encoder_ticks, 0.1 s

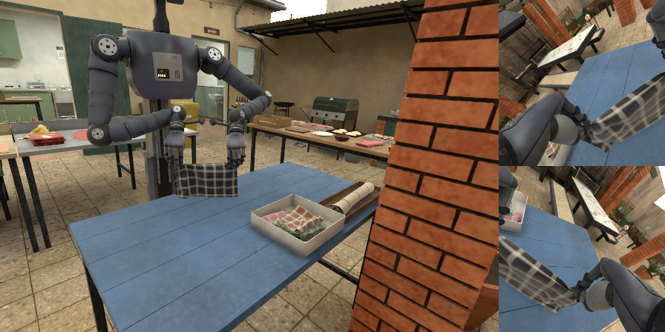R joints 13 15 -73 120 -25 -115 89, 323 -40 195, 5 -4 -100, 89 -45 7, 0, tips 16 42 123, 22 48 125, 8 51 126, -13 46 122, -28 49 109. L joints 30 54 -68 120 20 -46 42, 431 142 193, 8 -5 -100, -84 54 -10, 0, tips 14 -38 125, 22 -50 126, 2 -48 126, -13 -47 122, -27 -49 109. Torso joints 914. Base. Camera 1284 -370 529, -77 55 -32, 56 82 4
2201,2220,1212,3417,1758,739,3061,0,16,42,123,22,48,125,8,51,126,-13,46,122,-28,49,109,2385,2666,1278,3412,2274,1524,2528,0,14,-38,125,22,-50,126,2,-48,126,-13,-47,122,-27,-49,109,914,0,0,2048

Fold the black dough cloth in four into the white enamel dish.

2133,2181,1218,3414,1682,736,3027,0,20,77,103,18,25,113,5,38,119,-13,47,122,-28,50,109,2353,2711,1278,3454,2254,1528,2545,0,21,-80,101,17,-25,112,5,-36,119,-13,-47,122,-27,-49,109,914,0,0,2048
